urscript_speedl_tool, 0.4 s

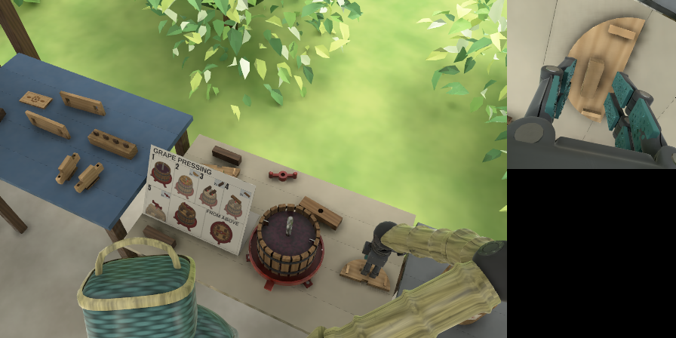R 411 1399 603, 0 100 1, -35 1 -94, 49. Base. Camera 2207, 0 81 59, 100 0 0

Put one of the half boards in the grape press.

speedl(in_tool([-0.002, 0.003, 0.059, 0.00, 0.00, 0.01]), a=5)
rq_move(145)
set_base([0.000, 0.000, 0.000])
